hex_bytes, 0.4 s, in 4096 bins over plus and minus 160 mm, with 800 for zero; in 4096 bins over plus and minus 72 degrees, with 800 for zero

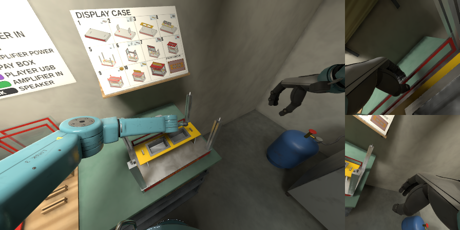R 361 277 319, 0 100 0, 0 0 100, 36, tips 15 21 124, 21 72 125, 4 72 126. L -67 552 443, -10 99 10, 48 13 -87, 6, tips 15 -35 124, 21 -56 125, 4 -56 125. Base. Head 0 45. Camera 647, 0 70 71, 100 0 0

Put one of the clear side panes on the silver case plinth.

800800800800800800A018008008008008008008008008007FF7FD7DC800800800DB2800800800800800800800800800800800800800800
